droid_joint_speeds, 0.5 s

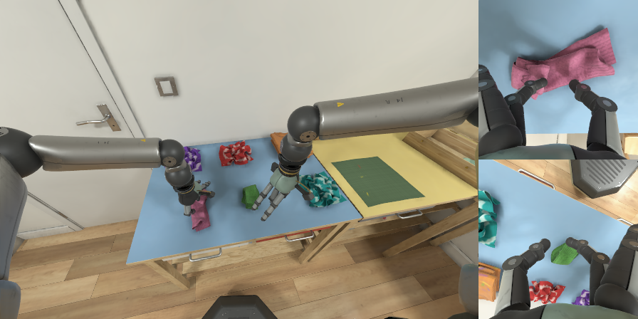R joints 117 34 -117 121 -70 14 48, 451 -155 925, 0 0 -100, -59 81 0, 24, tips 0 -22 145, 23 102 129, 0 20 147, -23 102 129. L joints 97 38 -111 114 -70 -10 151, 494 170 824, 15 0 -99, -96 25 -14, 35, tips 0 27 145, 23 -103 129, 0 -25 146, -23 -100 131. Torso joints 682. Base. Camera 138 -2 1414, 73 -2 -69, -3 -100 0

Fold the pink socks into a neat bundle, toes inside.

[0.00, 0.00, 0.00, 0.00, 0.00, 0.00, 0.00, 0.81, 0.000, 0.000, 0.000, 0.000, 0.000, 0.000, 0.000, 0.000, 0.000, 0.000, 0.000, 0.000, 0.24, 0.04, -0.06, 0.07, -0.06, 0.40, -0.37, 0.72, 0.000, 0.000, 0.000, 0.000, 0.000, 0.000, 0.000, 0.000, 0.000, 0.000, 0.000, 0.000, 0.000, 0.000, 0.000, 0.000]
